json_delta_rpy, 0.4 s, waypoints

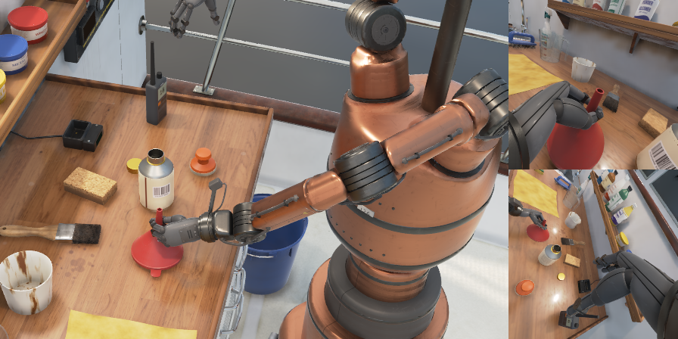R 381 -369 375, 0 0 -100, 100 0 0, 81, tips 13 -10 103, 18 89 104, 3 90 105, -11 90 102. L 623 -148 84, 17 -91 -38, -98 -18 0, 0, tips 12 -35 103, 15 -41 103, 5 -37 55, -8 -34 49. Camera 1253 985 1391, -46 -59 -66, -82 57 6

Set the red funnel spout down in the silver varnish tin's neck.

{"right": {"position": {"x": -0.1, "y": 0.0, "z": 0.1}}, "left": {"position": {"x": -1.9, "y": -2.3, "z": 30.5}, "rotation": {"roll": 6.2, "pitch": -7.5, "yaw": -6.0}, "thumb": {"thumb_x": 4.7, "thumb_y": -22.8, "thumb_z": -10.9}, "index": {"index_x": 3.6, "index_y": 19.8, "index_z": -11.8}, "middle": {"middle_x": 0.0, "middle_y": -1.0, "middle_z": -2.0}, "ring": {"ring_x": 0.0, "ring_y": -1.7, "ring_z": -2.1}}}
